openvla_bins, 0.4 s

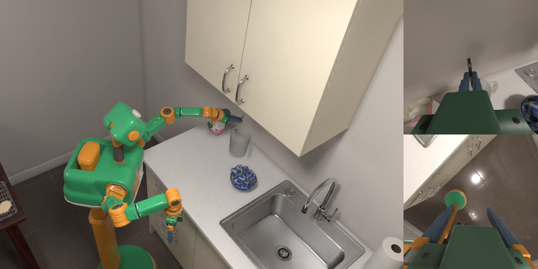R -120 394 1503, -7 72 69, -14 68 -72, 80. L 208 -81 2031, 79 14 59, 36 68 -64, 7. Camera 1597, 7 -72 -69

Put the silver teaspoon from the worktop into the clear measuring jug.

128 128 128 128 128 128 255 132 125 131 126 130 122 0
